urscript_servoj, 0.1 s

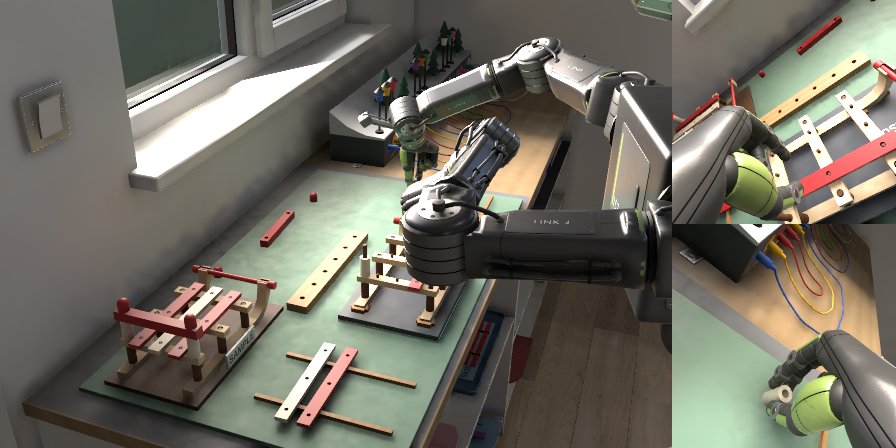R joints 96 71 -121 73 -116 79 -63, 418 -639 39, 0 1 -100, -27 -96 -1, 11, tips 15 32 125, 24 57 126, 6 60 126, -10 40 66, -21 39 59. L joints 84 -4 -88 105 47 -94 92, 379 -160 148, 0 -5 -100, -97 25 -2, 13, tips 16 -27 124, 16 -67 126, 7 -43 68, -10 -41 59, -22 -41 53. Torso joints 335. Base. Camera 367 988 763, 13 -88 -46, -99 -13 -2
servoj([1.6679, 1.2343, -2.1182, 1.2809, -2.0266, 1.3826, -1.1033]) # right
rq_move(226) # right
set_thumb([0.015, 0.032, 0.125]) # right
set_index([0.024, 0.057, 0.126]) # right
set_middle([0.006, 0.060, 0.126]) # right
set_ring([-0.010, 0.040, 0.066]) # right
set_little([-0.021, 0.039, 0.059]) # right
servoj([1.4673, -0.0716, -1.5286, 1.8298, 0.8169, -1.6366, 1.6112]) # left
rq_move(219) # left
set_thumb([0.016, -0.027, 0.124]) # left
set_index([0.016, -0.067, 0.126]) # left
set_middle([0.007, -0.043, 0.068]) # left
set_ring([-0.010, -0.041, 0.059]) # left
set_little([-0.022, -0.041, 0.053]) # left
set_torso([0.335])
set_base([0.000, 0.000, 0.0000])

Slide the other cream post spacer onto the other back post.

servoj([1.6797, 1.2387, -2.1164, 1.2924, -2.0299, 1.3973, -1.1037]) # right
rq_move(255) # right
set_thumb([0.016, 0.045, 0.121]) # right
set_index([0.023, 0.052, 0.124]) # right
set_middle([0.006, 0.055, 0.123]) # right
set_ring([-0.010, 0.040, 0.063]) # right
set_little([-0.021, 0.039, 0.057]) # right
servoj([1.5193, 0.0297, -1.4969, 1.8714, 0.8814, -1.6104, 1.5605]) # left
rq_move(212) # left
set_thumb([0.015, -0.025, 0.124]) # left
set_index([0.015, -0.068, 0.126]) # left
set_middle([0.007, -0.044, 0.073]) # left
set_ring([-0.010, -0.041, 0.063]) # left
set_little([-0.021, -0.040, 0.056]) # left
set_torso([0.336])
set_base([0.000, 0.000, 0.0002])
